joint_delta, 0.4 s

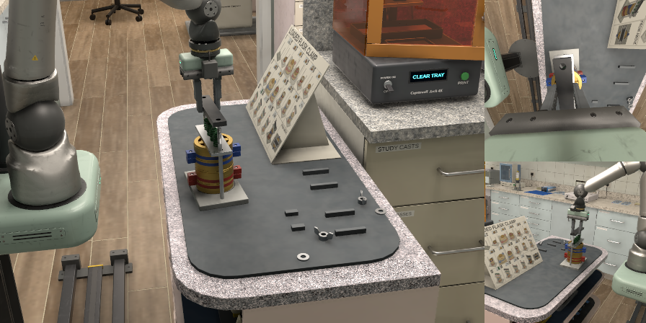R joints 57 8 73 122 -9 55 -76, 405 75 211, 0 0 -100, 99 12 0, 29. Torso joints 481. Base. Camera 283 -1300 741, 13 89 -44, 99 -15 -3

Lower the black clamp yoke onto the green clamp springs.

R498503497499496500502491 B500500500
